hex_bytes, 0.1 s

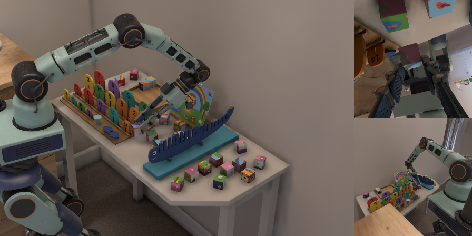R -111 1210 1798, -73 60 -33, 41 0 -91, 35. Base. Camera 1312, 1 55 83, 100 -1 0

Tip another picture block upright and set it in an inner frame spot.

83B80A8327F27F6817D18800800800
